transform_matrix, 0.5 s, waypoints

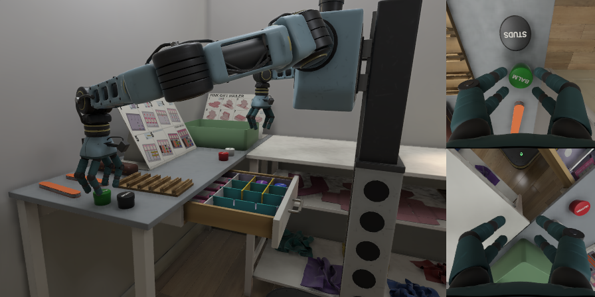R 342 -313 220, 0 0 -100, 66 75 0, 46, tips 19 -31 131, 19 32 131, -19 31 131, -19 -31 131. L 536 386 127, 0 0 -100, -8 100 0, 40, tips 19 28 131, 19 -28 131, -19 -28 131, -19 28 131. Base. Camera -50 875 384, 42 -88 -21, -90 -44 2
right matrix: -0.749 0.662 -0.001 0.342 0.662 0.749 -0.002 -0.313 -0.001 -0.002 -1.000 0.220; gripper: 0.046; thumb: 0.019 -0.031 0.131; index: 0.019 0.032 0.131; middle: -0.019 0.031 0.131; ring: -0.019 -0.031 0.131
left matrix: -0.997 -0.080 -0.002 0.536 -0.080 0.997 -0.002 0.386 0.002 -0.002 -1.000 0.127; gripper: 0.040; thumb: 0.019 0.028 0.131; index: 0.019 -0.028 0.131; middle: -0.019 -0.028 0.131; ring: -0.019 0.028 0.131
base: 0.000 0.000 0.000

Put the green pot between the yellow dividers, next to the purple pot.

right matrix: -0.749 0.662 -0.001 0.342 0.662 0.749 -0.001 -0.313 0.000 -0.001 -1.000 0.220; middle: -0.019 0.032 0.131; ring: -0.019 -0.032 0.131
left matrix: -0.997 -0.080 0.001 0.535 -0.080 0.997 0.001 0.387 -0.001 0.001 -1.000 0.110; gripper: 0.025; thumb: 0.019 0.019 0.131; index: 0.019 -0.021 0.131; middle: -0.019 -0.021 0.131; ring: -0.019 0.021 0.131
